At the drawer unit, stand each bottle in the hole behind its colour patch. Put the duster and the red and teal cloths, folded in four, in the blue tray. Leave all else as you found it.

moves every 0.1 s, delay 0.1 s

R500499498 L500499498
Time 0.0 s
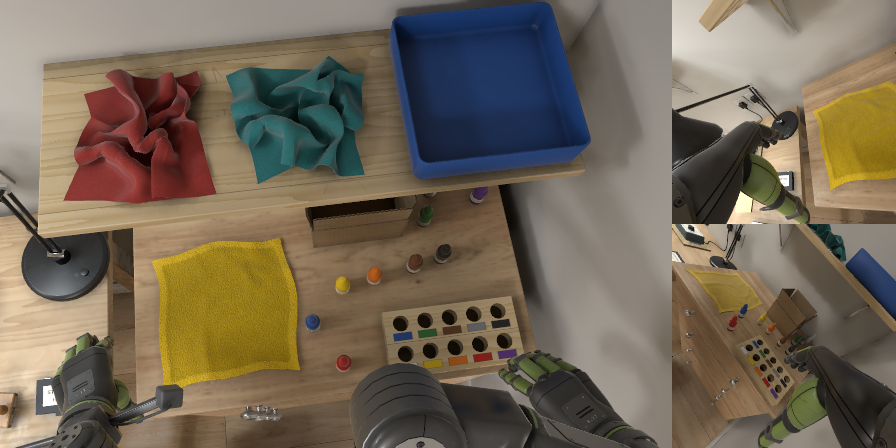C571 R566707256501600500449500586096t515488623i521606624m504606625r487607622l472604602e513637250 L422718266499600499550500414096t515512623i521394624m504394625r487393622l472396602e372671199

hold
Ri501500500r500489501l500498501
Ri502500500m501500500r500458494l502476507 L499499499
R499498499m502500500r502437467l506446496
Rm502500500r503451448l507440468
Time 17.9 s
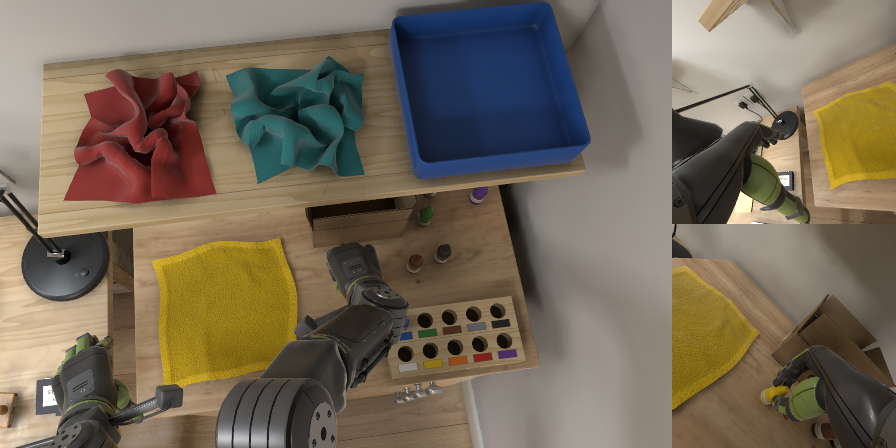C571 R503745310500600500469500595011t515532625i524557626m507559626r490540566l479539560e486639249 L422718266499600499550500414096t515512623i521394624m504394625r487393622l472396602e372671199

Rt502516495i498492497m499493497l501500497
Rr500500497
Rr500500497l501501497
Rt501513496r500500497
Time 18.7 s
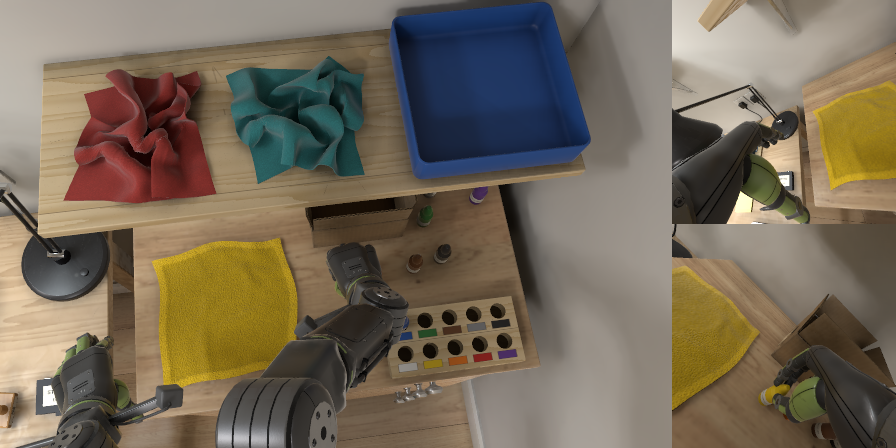C571 R503745310500600500469500595008t515535624i524557625m506559625r491540559l479539554e486639249 L422718266499600499550500414096t515512623i521394624m504394625r487393622l472396602e372671199

R500489498
R500483498
R500479497r499501499l500501499
R502478492
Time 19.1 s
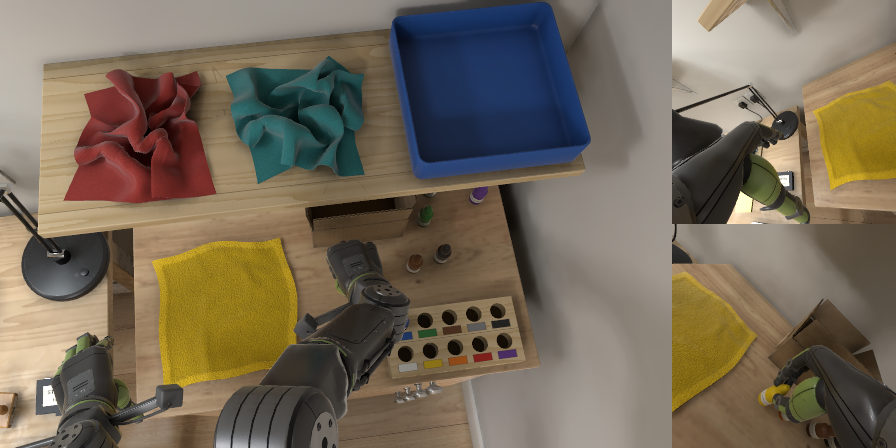C571 R503740310500600501469500595008t515535624i524557625m506559625r491541557l479540552e486636247 L422718266499600499550500414096t515512623i521394624m504394625r487393622l472396602e372671199

R504479485e505483486
R508486475r500501499l500501499
R512493467
R512497464
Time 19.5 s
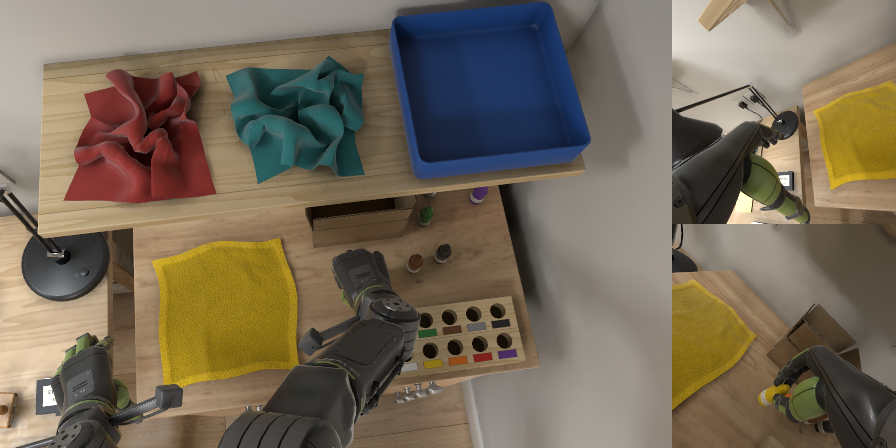C571 R506734302500600501470499595008t515535624i524557625m506559625r490542556l478542551e487629241 L422718266499600499550500414096t515512623i521394624m504394625r487393622l472396602e372671199

R513498465e506491492
R517498467
R521498470499499501500
R526499474499497501500
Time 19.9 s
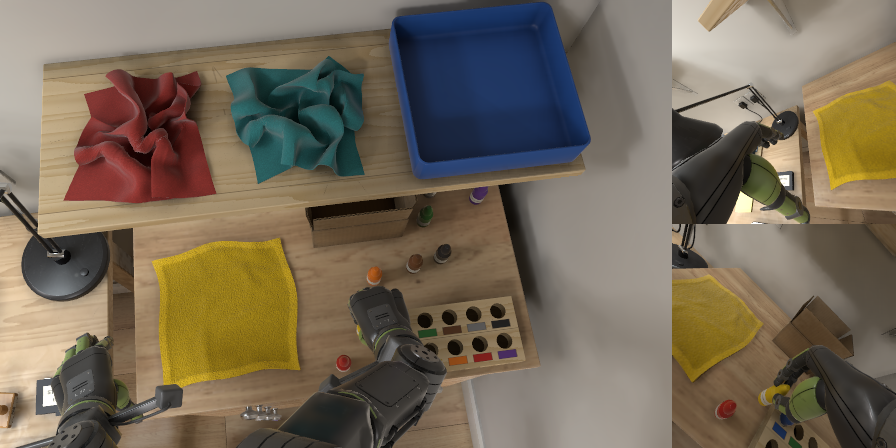C571 R513733288500600501469499595008t515535624i524557625m506559625r490542556l478542551e489625237 L422718266499600499550500414096t515512623i521394624m504394625r487393622l472396602e372671199

R530500479499497501500
R533500486500497500500e530500506
R534500492501497500500e532503506
R534501498501498501500e531506507
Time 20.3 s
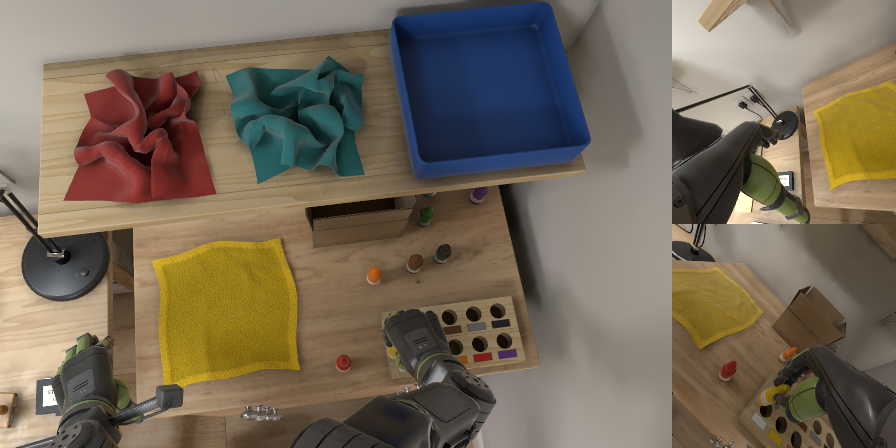C571 R526733280499600501465499594008t515535624i524557625m506559625r490542556l478542551e500624238 L422718266499600499550500414096t515512623i521394624m504394625r487393622l472396602e372671199

R531501501501498501500
R525501503
R519502502501499500500
R511504500
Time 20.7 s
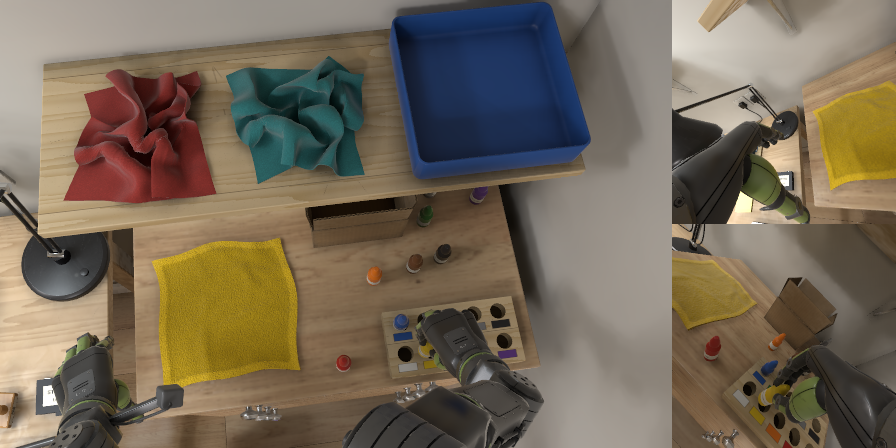C571 R539735281498600502463498593008t515535624i524557625m506559625r490542556l478542551e511627241 L422718266499600499550500414096t515512623i521394624m504394625r487393622l472396602e372671199

R504504499
R500502499
hold
R499499499
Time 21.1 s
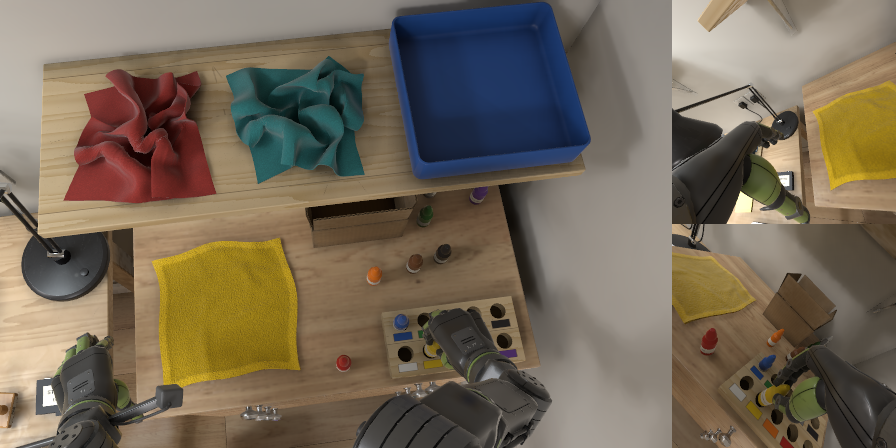C571 R541736282498600502462497593008t515535624i524557625m506559625r490542556l478542551e514629242 L422718266499600499550500414096t515512623i521394624m504394625r487393622l472396602e372671199

hold
Rt500513496r500501500
hold
hold
R499499497501500500500
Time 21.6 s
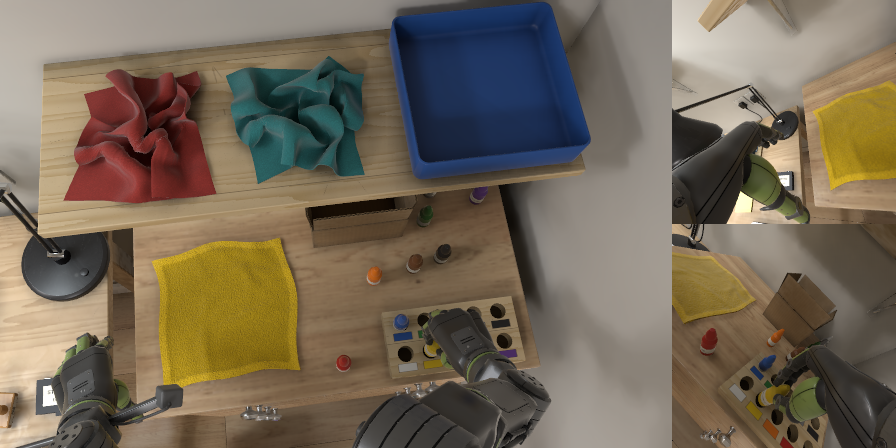C571 R541737282498600502462497593008t514534624i524557625m506559625r490543556l478542551e514629242 L422718266499600499550500414096t515512623i521394624m504394625r487393622l472396602e372671199

R499500496502499500500
R499500496502499499500
R499500497
R499501498501500500500
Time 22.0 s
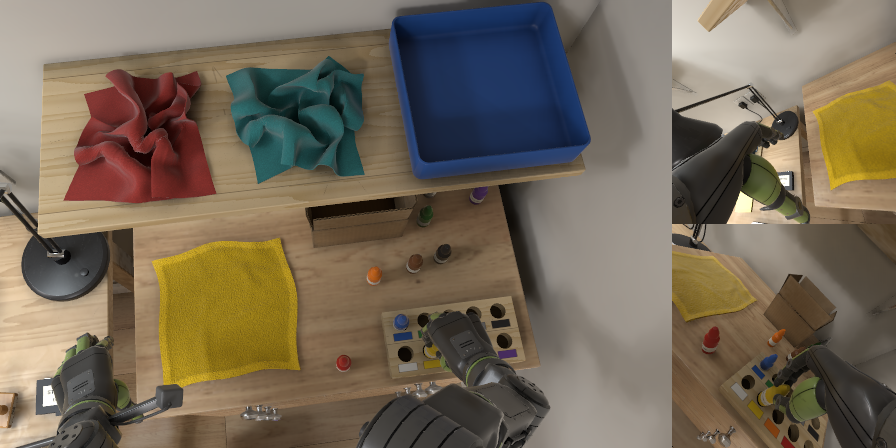C571 R540737281499600504462496592008t514534624i524556625m506559625r490543556l478542551e515629242 L422718266499600499550500414096t515512623i521394624m504394625r487393622l472396602e372671199

R499503498
R500504498
R500504498
R500504499
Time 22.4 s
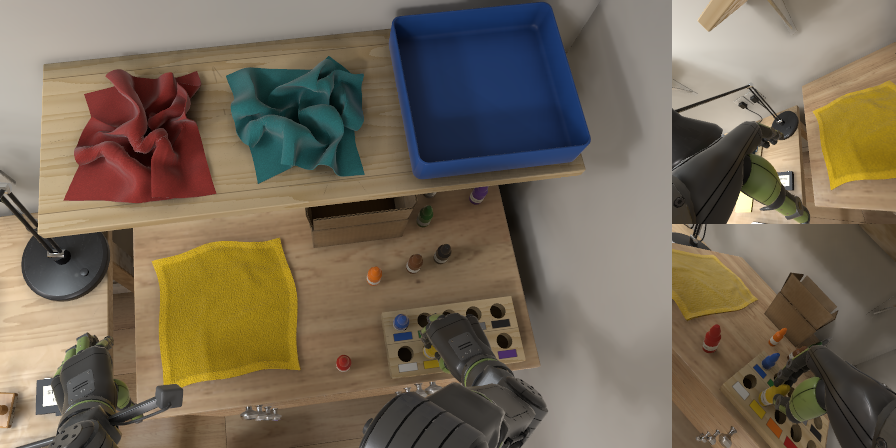C571 R540739281499600505462495592008t514534624i524556625m506559625r490543556l478542551e516630243 L422718266499600499550500414096t515512623i521394624m504394625r487393622l472396602e372671199

R499504499
R499505499
R499505498
R500504498
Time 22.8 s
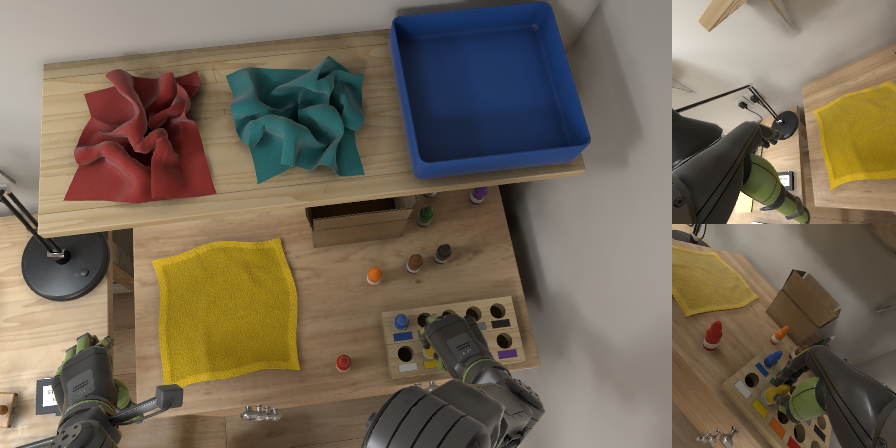C571 R540742281499600505461495592008t514534624i524556625m506559625r490543556l478542551e517631244 L422718266499600499550500414096t515512623i521394624m504394625r487393622l472396602e372671199

R500504499e506503502
R500504499
R500504498
R499503498
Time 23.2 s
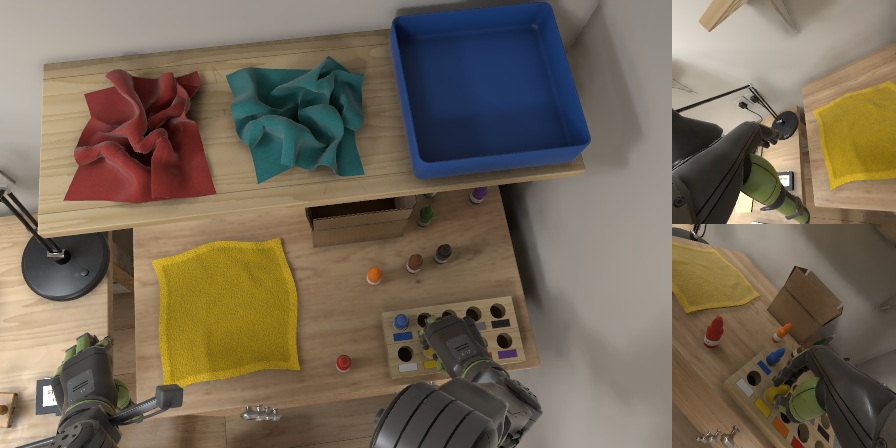C571 R540744281499600505461495592008t514534624i524556625m506559625r490543556l478542551e519632245 L422718266499600499550500414096t515512623i521394624m504394625r487393622l472396602e372671199

hold
R500498499
hold
R500499499
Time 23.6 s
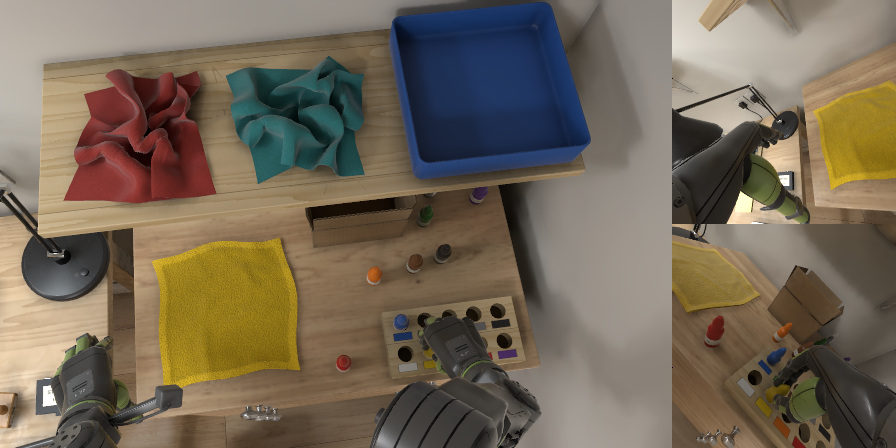C571 R540744281499600505461495592008t514534624i524556625m506559625r490543556l478542551e519633246 L422718266499600499550500414096t515512623i521394624m504394625r487393622l472396602e372671199

hold
hold
hold
Rt501507498i499496499m500495498
Rt500501500i500499500m500499500
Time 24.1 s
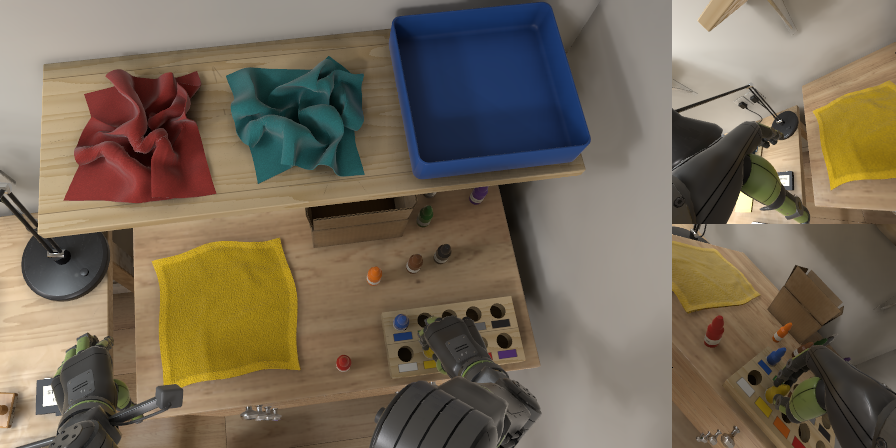C571 R540744281499600505461495592008t514534624i524556625m506559625r490543556l478542551e519633246 L422718266499600499550500414096t515512623i521394624m504394625r487393622l472396602e372671199

Rt500498500i500502500m500502500
Rt500496500i500504500m500504500
Rt500491500i500512500m500510500r500499502l500499501
Rt501489500i500514500m500511500r500500504l500498504
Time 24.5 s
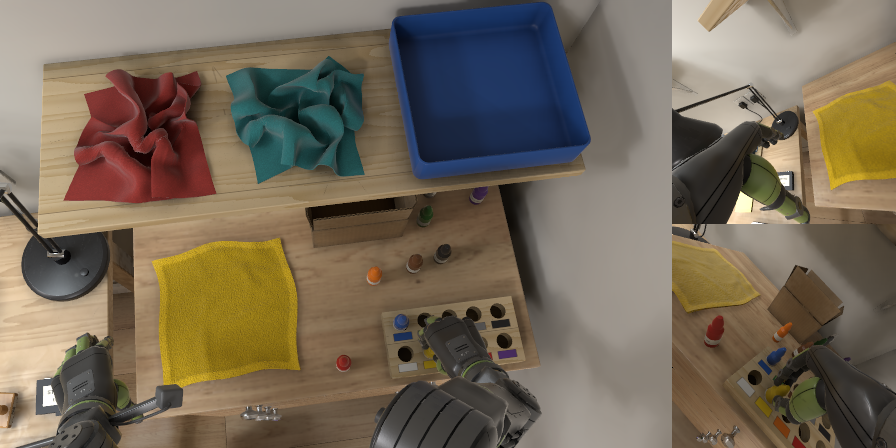C571 R540744281499600505461495592013t514532624i524559626m506562625r490543556l478542551e519633246 L422718266499600499550500414096t515512623i521394624m504394625r487393622l472396602e372671199

Rt501493500i500509500m500507500r500499503l501497504
Rr500498507l501499505
hold
Rr500499505l500500503
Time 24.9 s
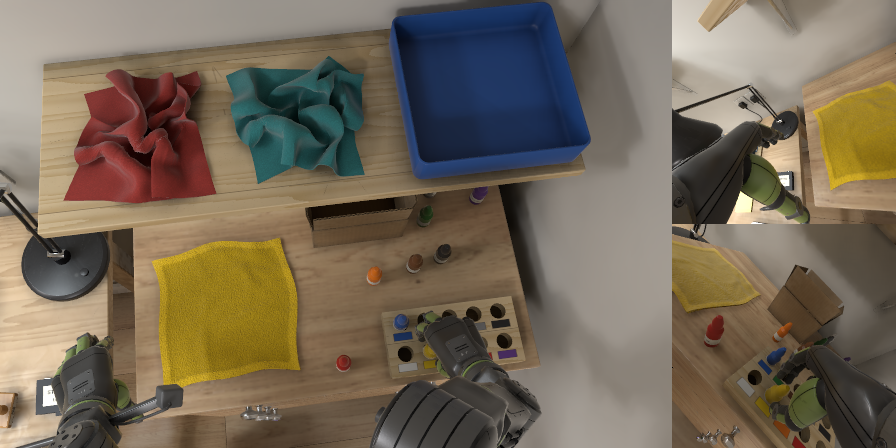C571 R540744281499600505461495592034t515522624i524571626m506572625r490541561l479539555e519633246 L422718266499600499550500414096t515512623i521394624m504394625r487393622l472396602e372671199

hold
Rl500500502
hold
hold
R499494499
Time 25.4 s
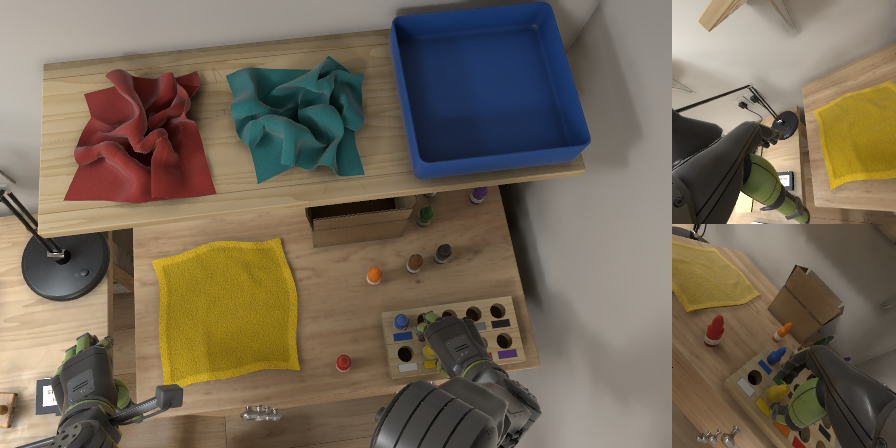C571 R540744281499600505461495592034t515522624i524571626m506572625r490540566l478539559e519633246 L422718266499600499550500414096t515512623i521394624m504394625r487393622l472396602e372671199

R499489499
R499482499
R499478500
R495478505500501500500
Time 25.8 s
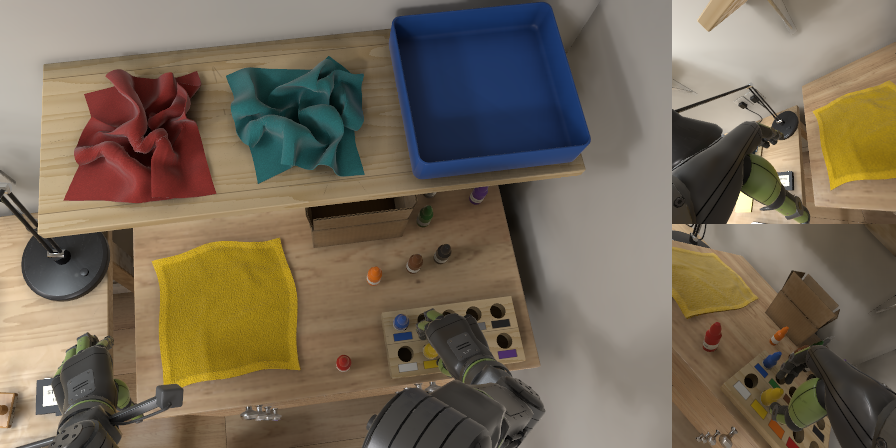C571 R540739281499600505461495592034t515522624i524571626m506572625r490540566l478540559e517630244 L422718266499600499550500414096t515512623i521394624m504394625r487393622l472396602e372671199

R490482513500502500500
R484489522499503499500
R480496529498505499500e480502504
R477498532499505500500
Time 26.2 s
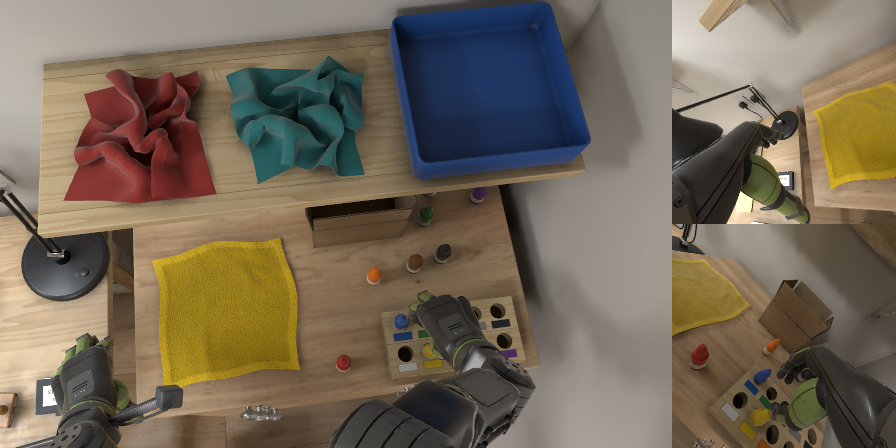C571 R535733288499600504465496594034t515522624i524571626m506572625r490540566l478540559e509627242 L422718266499600499550500414096t515512623i521394624m504394625r487393622l472396602e372671199

R477498532499505500500
R478498531499505500500
R478498531499505499500e482509506
R478499530499505499500
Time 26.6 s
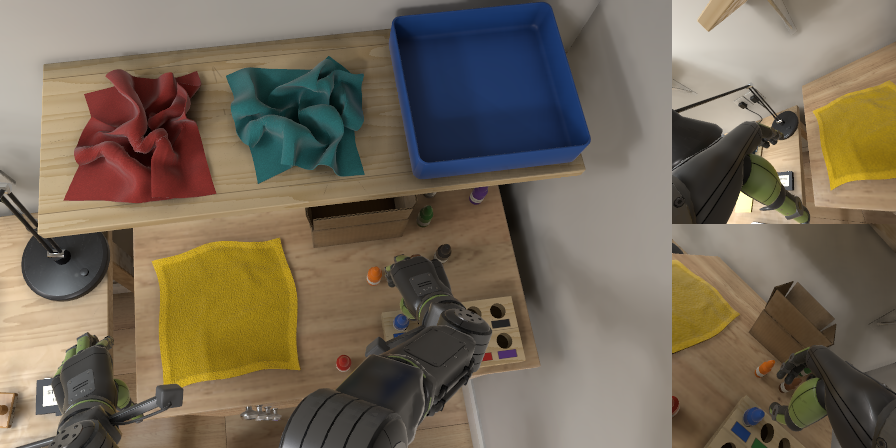C571 R525733303500600501472499596034t515522624i524571626m506572625r490540566l478540559e500630244 L422718266499600499550500414096t515512623i521394624m504394625r487393622l472396602e372671199

R479502528500505500500
R485510520500503500500
R491517512500502500500
R497520504e495519513
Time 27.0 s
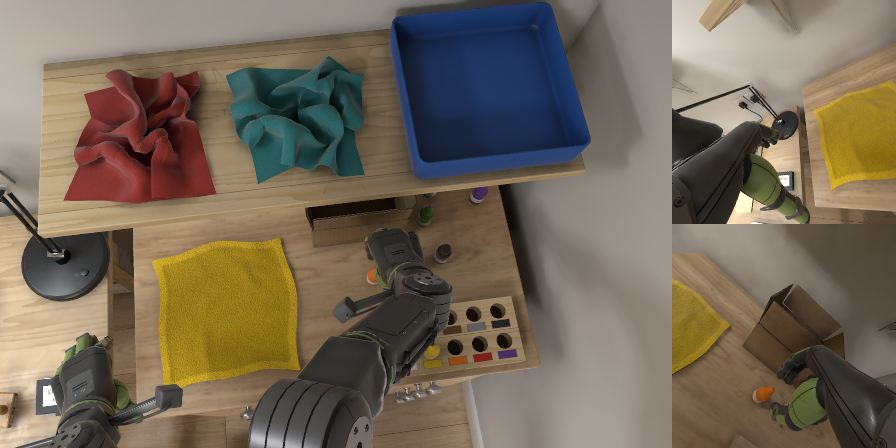C571 R518737313500600500478500597034t515522624i524571626m506572625r490540566l478540559e493635248 L422718266499600499550500414096t515512623i521394624m504394625r487393622l472396602e372671199

R499519500e491520512
R500514498e493516509
R500508499
R500503499
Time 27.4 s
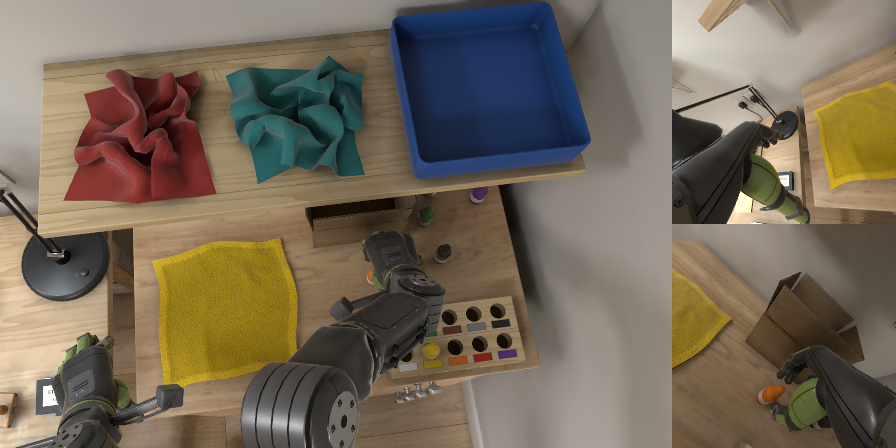C571 R517745314500600500478500598034t515522624i524571626m506572625r490540566l478540559e490642252 L422718266499600499550500414096t515512623i521394624m504394625r487393622l472396602e372671199

hold
hold
R499499497t500505500i500494500m500495500
R498499497
Ri500494500m500495500
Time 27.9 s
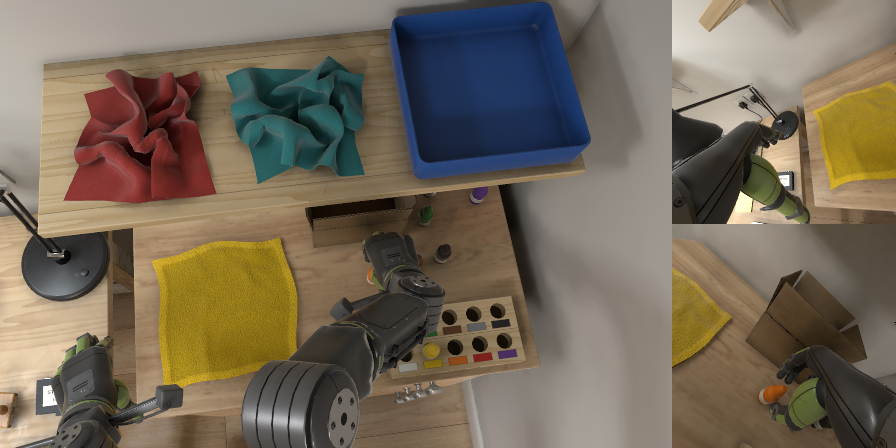C571 R517745314500600500478500598032t515523624i524570626m506570625r490540566l478540559e490643253 L422718266499600499550500414096t515512623i521394624m504394625r487393622l472396602e372671199

Rt500504500i500494500m500495500
Rt500504500i500494500m500495500
Rt500504500i500494500m500495500
Rt500504500i500494500m500495500
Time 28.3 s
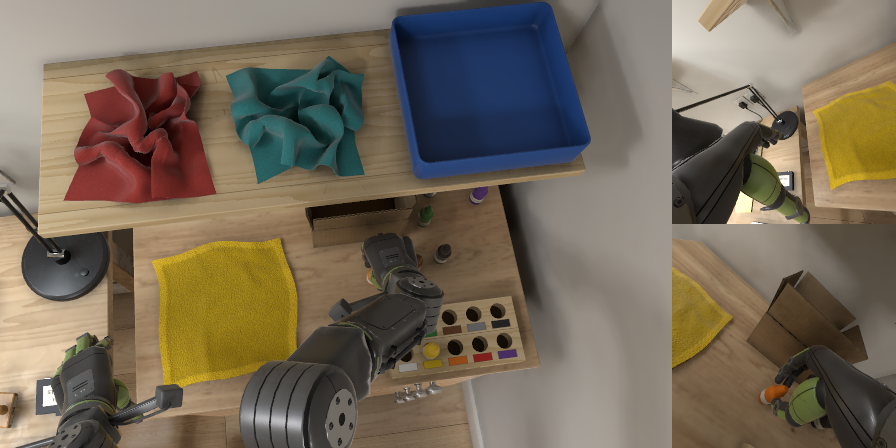C571 R517745314500600500478500598018t515529624i524561626m506563625r490540566l478540559e490643253 L422718266499600499550500414096t515512623i521394624m504394625r487393622l472396602e372671199

Rt500504500i500494500m500495500
Rt500499500i500498499m500495500
Rt500499500m500495500
Rt501504499i499496499m500499499
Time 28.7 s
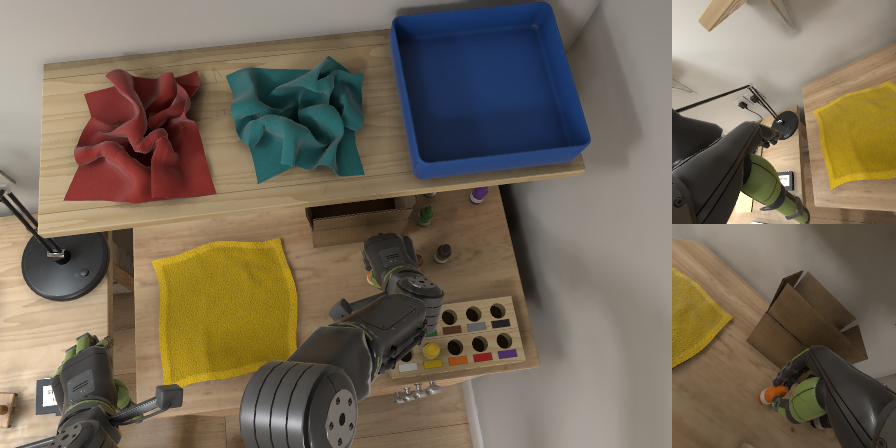C571 R517745314500600500478500598011t514530625i524556626m506558626r490540566l478540559e490643253 L422718266499600499550500414096t515512623i521394624m504394625r487393622l472396602e372671199

Rt501511497i499494499m500499498r500500499l501500499
Rt501514496i499493498m500497498r500500497l501500497
Rt501512497
Ri498493497r500500497l500500497
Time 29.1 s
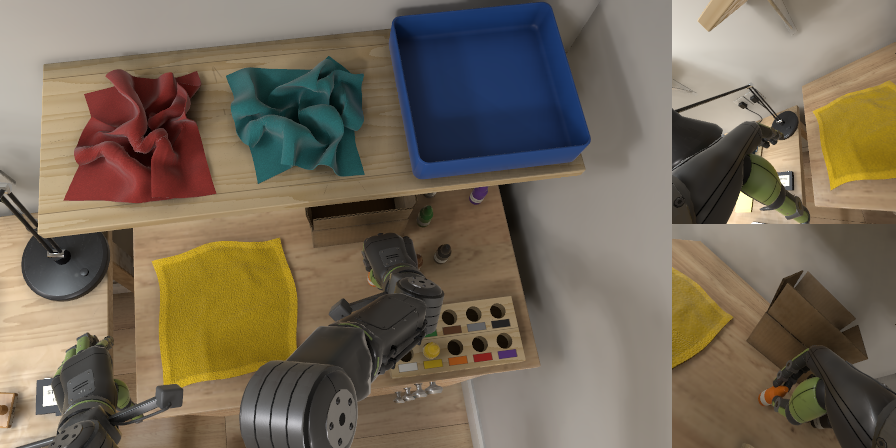C571 R517745314500600500478500598009t514532624i524555626m506557625r490540565l479540558e490643253 L422718266499600499550500414096t515512623i521394624m504394625r487393622l472396602e372671199

Ri498493498m500495498r500500497
R499499498t502511497r500500497l500500498
Rr500500497l501501498
R499498498
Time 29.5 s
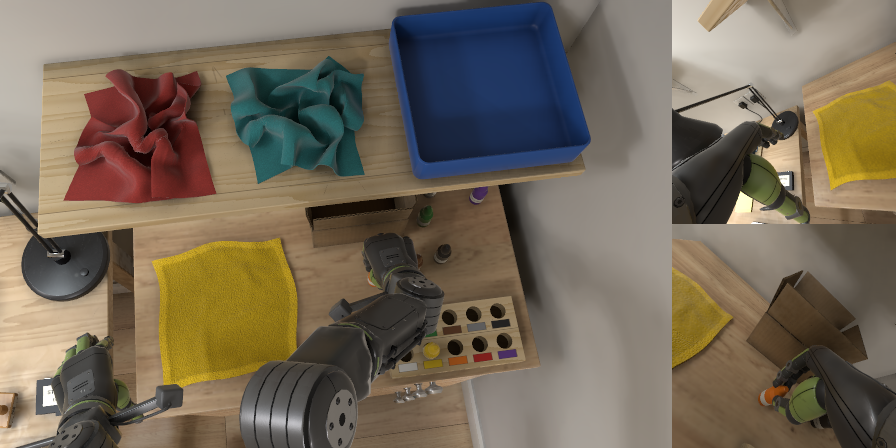C571 R517745314500600500478500598009t514532624i524555626m506557625r490540561l479540555e490643253 L422718266499600499550500414096t515512623i521394624m504394625r487393622l472396602e372671199

R500494499r500501497l500501498
R500489499
R500482498
R501477497t503511497r499501499l500501499
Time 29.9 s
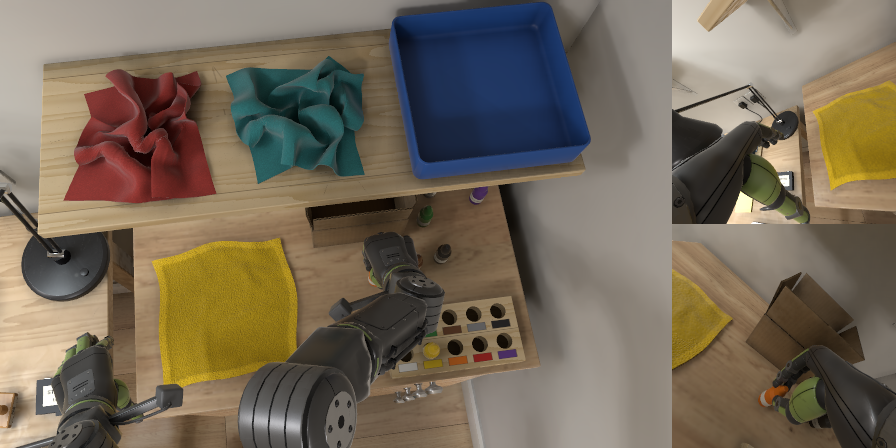C571 R517743314500600500478500598009t514532624i524555626m506557625r491541558l479541552e490642252 L422718266499600499550499414096t515512623i521394624m504394625r487393622l472396602e372671199

R507477493
R513480488e509486492
R522488483i498492497m500496498r500501499l500500499e516489495
R530494479e520493498
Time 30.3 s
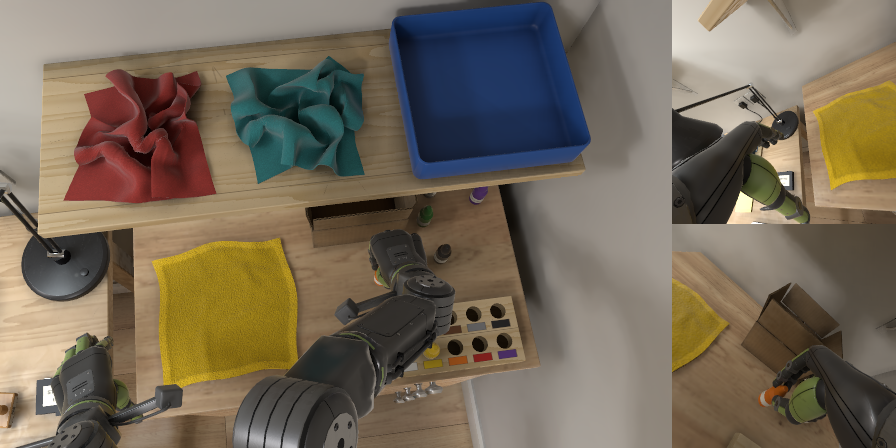C571 R520735312500600500478500598009t515532624i524555626m506557625r490541557l478542551e491636248 L422718266499600499550500414096t515512623i521394624m504394625r487393622l472396602e372671199

R535498480500498500500e524497502
R536498483500496500500t502512497r500501500e528500503
R536498485500495500500
R535498485500494500500
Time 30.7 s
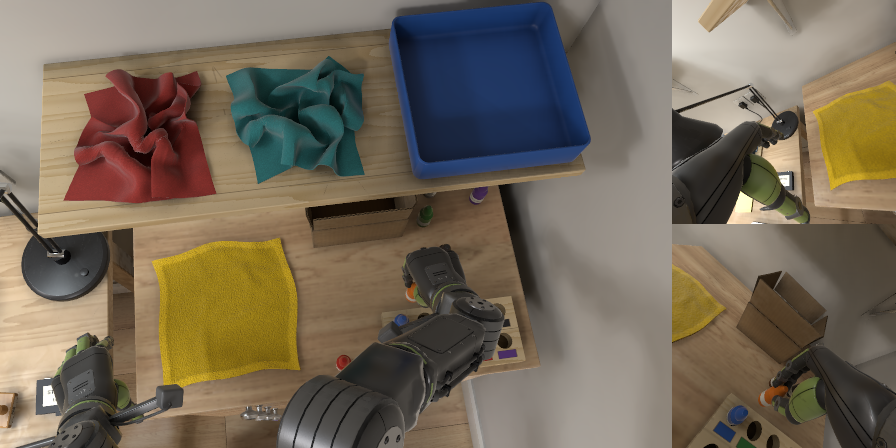C571 R534733304500600500476500597008t515532624i525555626m506557625r490542556l478542551e501633247 L422718266499600499550500414096t515512623i521394624m504394625r487393622l472396602e372671199

R529498479500495500500i497492497
R521498472501497500500t502513497m500495498
R513497467501498501500t503513496i498491496e518492491
R509497466501498501500
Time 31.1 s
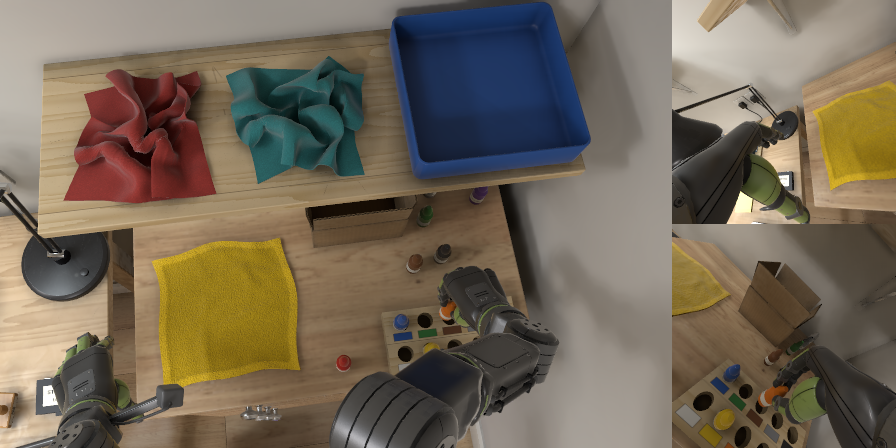C571 R547733295500600501469499595009t515532625i524555626m506557625r490543556l478542551e511633247 L422718266499600499550500414096t515512623i521394624m504394625r487393622l472396602e372671199

R507499470501498501500t503514496
R505500478m499494497
R502503488i497490496
R501505495500500500500
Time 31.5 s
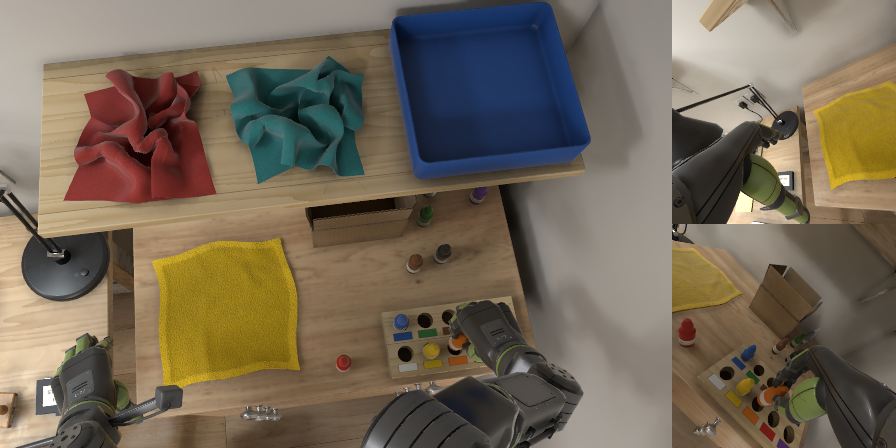C571 R551733283499600502466497594008t515532624i525554626m507557625r490543556l478542551e517630243 L422718266499600499550500414096t515512623i521394624m504394625r487393622l472396602e372671199

Rt503514496
hold
R499498498
hold
